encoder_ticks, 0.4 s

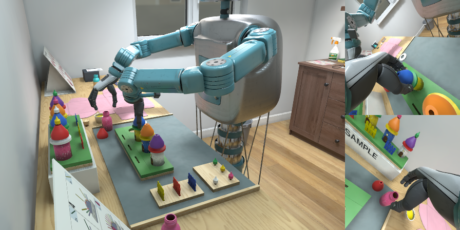R joints 81 29 -81 95 41 -77 69, 587 -108 126, 1 1 -100, 100 -2 1, 62, tips 15 8 124, 21 85 125, 4 85 125. L joints 85 31 -87 79 117 -67 -69, 492 84 111, -2 -4 -100, 30 95 -5, 47, tips 16 -15 125, 22 -76 125, 4 -78 125. Torso joints 295. Base. Camera 753 1012 520, -37 -85 -37, -92 40 -1
2966,2377,1132,3127,2512,1173,2834,62,15,8,124,21,85,125,4,85,125,3011,2402,1063,2941,3376,1282,1258,47,16,-15,125,22,-76,125,4,-78,125,295,0,0,2048

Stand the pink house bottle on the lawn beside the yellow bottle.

2966,2376,1131,3125,2512,1174,2834,62,16,7,124,21,85,125,4,85,125,3068,2415,1071,2951,3412,1220,1260,61,16,-9,125,22,-84,125,4,-85,125,296,0,0,2048
